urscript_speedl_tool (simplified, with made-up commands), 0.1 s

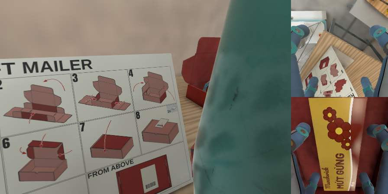R 387 248 531, -1 100 1, -40 1 -92, 107, tips 0 -62 123, 59 0 123, 0 59 123, -60 0 123. L -403 -60 -112, -1 100 2, -98 0 -21, 113, tips 0 63 123, 63 0 123, 0 -63 123, -64 0 123. Base. Head -57 27. Camera 1068, 0 45 89, 100 0 0

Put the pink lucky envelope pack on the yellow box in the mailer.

right: speedl(in_tool([0.000, 0.000, 0.000, 0.00, 0.00, 0.00]), a=5)
right: rq_move(0)
right: set_thumb([0.000, 0.000, 0.000])
right: set_index([0.000, 0.000, 0.000])
right: set_middle([0.000, 0.000, 0.000])
right: set_ring([0.011, 0.000, 0.004])
left: speedl(in_tool([0.000, 0.000, 0.000, 0.00, 0.00, 0.00]), a=5)
left: rq_move(26)
left: set_thumb([0.000, 0.000, 0.000])
left: set_index([0.000, 0.000, 0.000])
left: set_middle([0.000, 0.000, 0.000])
left: set_ring([0.000, 0.000, 0.000])
set_base([0.000, 0.000, 0.00])
set_head([0.00, 0.00])
